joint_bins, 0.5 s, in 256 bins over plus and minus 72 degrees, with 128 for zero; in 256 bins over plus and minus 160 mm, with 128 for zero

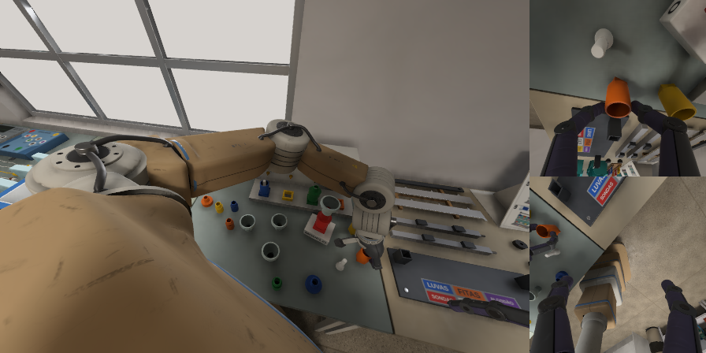R joints 137 18 -137 116 -44 33 -73, 336 -198 236, -10 3 -99, -27 -96 0, 126, tips 0 -74 146, 0 74 147. L joints 78 2 -98 77 -60 -23 32, 449 3 59, 30 -22 -93, 60 80 0, 32, tips 0 25 145, 0 -23 146. Torso joints 560. Base. Head 48 45. Camera 73 59 611, 47 52 -71, 74 -67 0

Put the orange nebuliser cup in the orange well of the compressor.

128 128 128 128 128 128 128 255 128 128 128 128 128 128 139 131 133 137 117 134 138 32 128 122 125 128 136 123 129 128 128 128 128 128
